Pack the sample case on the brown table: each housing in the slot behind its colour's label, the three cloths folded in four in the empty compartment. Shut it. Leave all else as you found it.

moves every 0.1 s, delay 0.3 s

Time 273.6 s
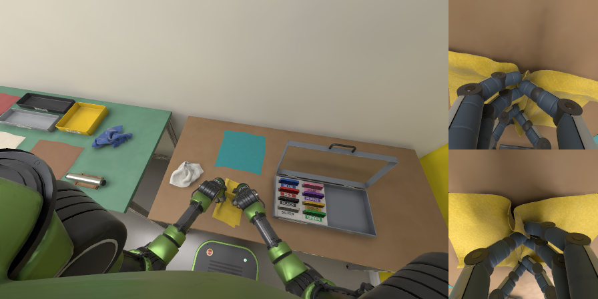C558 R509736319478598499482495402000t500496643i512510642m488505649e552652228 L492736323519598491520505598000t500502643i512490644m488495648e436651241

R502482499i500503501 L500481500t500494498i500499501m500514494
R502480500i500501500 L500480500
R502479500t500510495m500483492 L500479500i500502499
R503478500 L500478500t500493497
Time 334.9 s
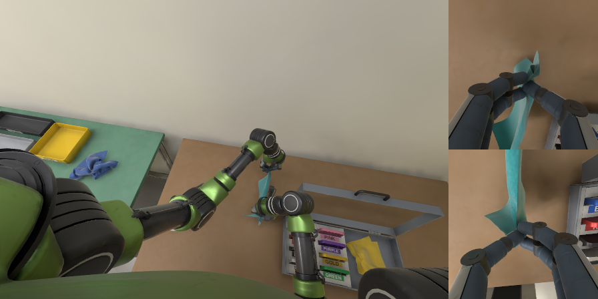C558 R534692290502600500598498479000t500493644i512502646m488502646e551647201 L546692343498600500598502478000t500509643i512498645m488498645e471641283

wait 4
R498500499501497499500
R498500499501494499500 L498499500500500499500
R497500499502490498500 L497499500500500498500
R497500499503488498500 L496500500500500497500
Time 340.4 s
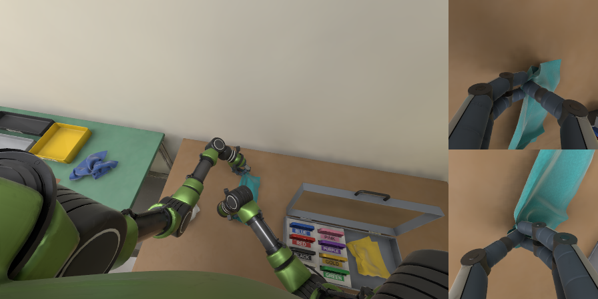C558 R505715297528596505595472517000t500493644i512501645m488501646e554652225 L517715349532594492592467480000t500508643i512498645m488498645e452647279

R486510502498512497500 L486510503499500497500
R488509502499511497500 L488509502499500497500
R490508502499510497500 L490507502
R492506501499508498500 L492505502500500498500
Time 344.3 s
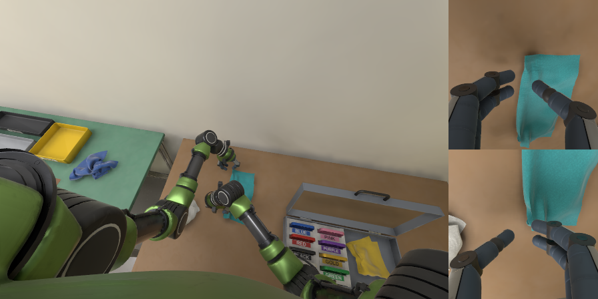C558 R489709300512599498598488487022t500480646i512519647m488519647e551652230 L500708353517599496596483479022t500520646i512481646m488481646e450648277

L501499498
R501500498 L501500498
hold
hold
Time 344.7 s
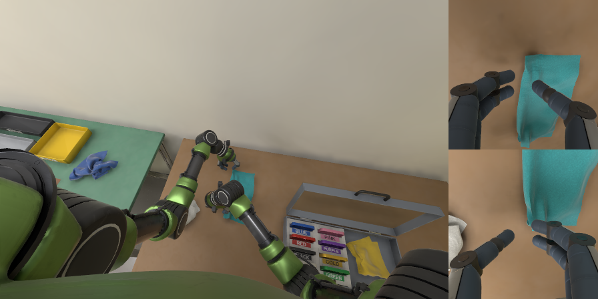C558 R489708300512599498598487487022t500480646i512519647m488519647e551652230 L501708353517599496596483479022t500520646i512481646m488481646e450648277

R500500499
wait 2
Lt500503501i500497501m500497501
Lt500516504i500484504m500484504
Lt500534504i500467504m500468504
Lt500545500i500453500m500454500
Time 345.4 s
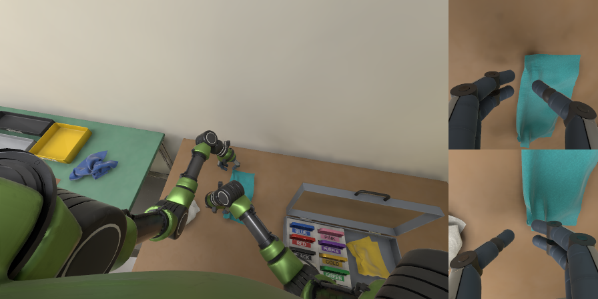C558 R489709300512599498598487487022t500480646i512519647m488519647e551652230 L501709353517599496596483479022t500520646i512481646m488481646e450648276

Lt500539496m500463497
Lt500524495i500475495m500474495
Lt500511497m500488497
hold
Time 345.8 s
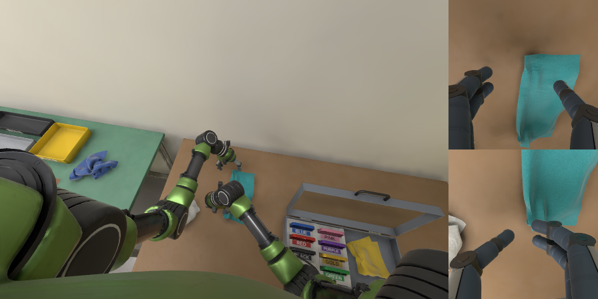C558 R489709300512599498598487487022t500480646i512519647m488519647e551652230 L501709353517599496596483479098t500558650i512443651m488444651e450648276

hold
Rt500498501i500503501m500503501
Rt500484504i500516504m500516504
Rt500466504i500535504m500530503
Rt500455500i500542501m500545500
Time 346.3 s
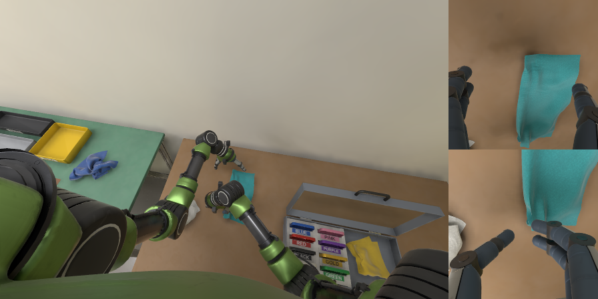C558 R489709300512599498598487487022t500480646i512519647m488519647e551652230 L501709353517599496596483479126t500575646i512426647m488426647e450648276

Rt500461496i500539496m500537497
Rt500476495i500525495m500527496
hold
hold
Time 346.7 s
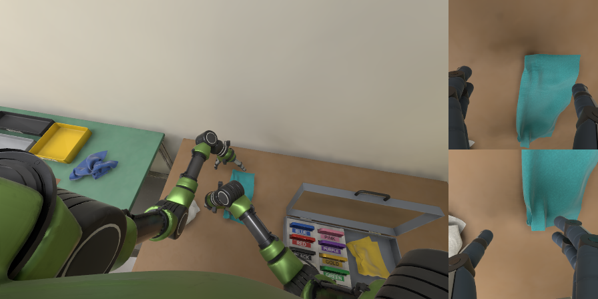C558 R489709300512599498598487487108t500436649i512561650m488561650e551652230 L501709353517599496596483479126t500575646i512426647m488426647e450648276

Rm500502499
R500500498t500508500i500492500m500492500 Lt500491500i500509500m500509500
R500500498500500499500t500512500i500488500m500488500 L500500499500500499500t500488500i500512500m500512500
R500501498500501498500t500511500i500489500 L500500499499500498500t500489500i500511500m500511500
R500501498499501498500t500510499i500490499m500490499 L500501499t500490499i500511499m500510499
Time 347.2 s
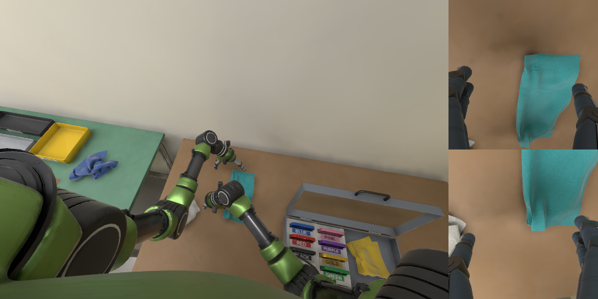C558 R489709300512599498598487487126t500426646i512574647m488574647e551652230 L501709353517599496596483479126t500575646i512426647m488426647e450648276

R500501498499501498500t500511499i500489499m500490499 L500500500499500498500t500489500i500511500m500511500
R500501498500501497500t500511500i500489500m500490500 L501500500500500498500t500489500i500511500m500511500
R500501498500501497500t500512500i500488500m500489500 L501500500500500498500t500489500i500512500m500512500
R500501498500501497500t500512500i500487500m500488500 L500501499500500498500t500489500i500512500m500511500
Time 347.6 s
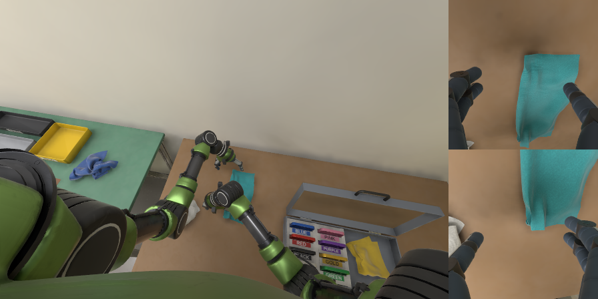C558 R489709300514599497598485486101t500440646i512558647m488558647e551652231 L501709353518598495596481479101t500560646i512442647m488442647e450648277

Rt500512500i500488500m500489500 L500501499500500498500t500489500i500512500m500511500
R500501497499501498500t500512500i500488500m500488500 L500501499499500498500t500489500i500512500m500512500
R500501497499501497500t500512500i500488500m500488500 L501501499499500498500t500489500i500512500m500512500
R500501497499501497500t500512500i500488500m500488500 L500501499500500498500t500488500i500512500m500512500
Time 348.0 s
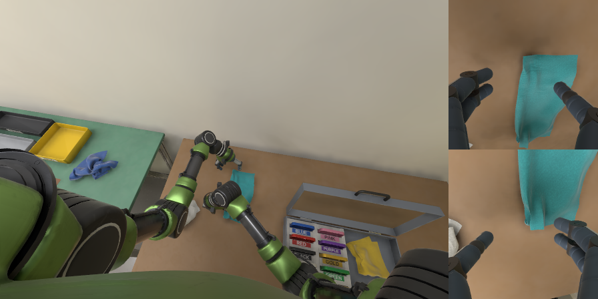C558 R489710299517598497597482485076t500453646i512546647m488547647e550652231 L501709353521598495595479479077t500548646i512455647m488454647e449648277

R500501498500501497500t500512500i500488500m500488500 L500501499500500498500t500488500i500512500m500512500
R500500498500501498500t500512500i500488500m500488500 L500500499500500498500t500487500i500512500m500513500
R500500498500501498500t500503499i500498499m500497499 L500500500499500498500t500496499i500503499m500503499
R500501498500501498500t500512496i500491497m500490497 L500500500499500498500t500487496i500510497m500510497
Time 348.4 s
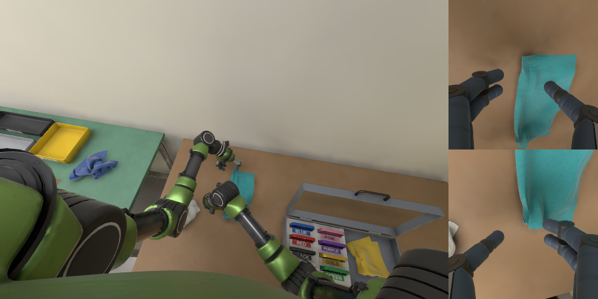C558 R489710299521598495596479484044t500469646i512530647m488532647e550652232 L501710353523597494595476479046t500533646i512470647m488469647e449648277

R500501498500501497500t500501500i500499500m500497500 L500501500t500497499i500502499m500502499
R500501498500501497500t500511497i500491498m500491498 L501501499500500498500t500487496i500509498m500510498
R500501498499501497500t500498502i500500502m500500502 L501501499500500498500t500501502i500500502m500500502
Rt500504499i500497499m500497499 L501501499500500498500t500496499i500503500m500503500
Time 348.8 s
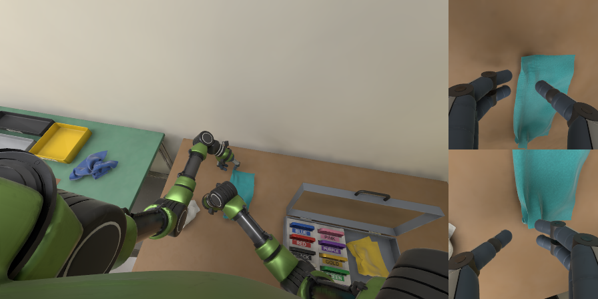C558 R489711298523597495596476483023t500480644i512521645m488521645e549652233 L501710353526596493594473479024t500521644i512480645m488479645e449648278

R501501498499501498500t500512496i500491497m500490497 L500500499500500498500t500488496i500510497m500510497
R501501498500501498500t500497502i500501501m500500501 L500500499500500498500t500503502i500498501m500499501
R501501498500501497500t500494503m500503502 L500501499499500498500t500507503
R500501498500501497500 L500501499499500498500
